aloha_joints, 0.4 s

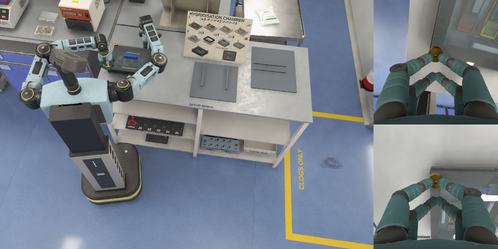R joints 78 50 -68 67 -103 99 28, 565 -383 86, 0 0 -100, -97 23 0, 7, tips 19 -12 131, 19 12 131, -19 6 130, -19 -4 130. L joints 98 -6 -98 74 -80 84 -13, 424 -114 86, 0 0 -100, -3 -100 0, 8, tips 19 12 131, 19 -13 131, -19 -5 130, -19 5 130. Torso joints 662. Base. Camera -904 -412 1660, 48 -8 -88, -12 -99 3
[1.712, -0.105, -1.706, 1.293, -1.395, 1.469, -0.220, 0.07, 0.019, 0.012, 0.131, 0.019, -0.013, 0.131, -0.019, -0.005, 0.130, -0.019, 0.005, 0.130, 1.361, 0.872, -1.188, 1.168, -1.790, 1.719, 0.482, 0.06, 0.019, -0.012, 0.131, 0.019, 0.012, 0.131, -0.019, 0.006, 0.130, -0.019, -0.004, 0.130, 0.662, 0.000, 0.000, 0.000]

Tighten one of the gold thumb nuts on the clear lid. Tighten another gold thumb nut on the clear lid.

[1.684, -0.064, -1.681, 1.313, -1.429, 1.487, -0.978, 0.00, 0.018, -0.014, 0.116, 0.019, 0.024, 0.107, -0.019, 0.026, 0.107, -0.019, -0.026, 0.107, 1.359, 0.821, -1.158, 1.069, -1.825, 1.720, 1.169, 0.00, 0.018, 0.013, 0.117, 0.019, -0.024, 0.107, -0.019, -0.026, 0.107, -0.019, 0.028, 0.106, 0.662, 0.000, 0.000, 0.000]
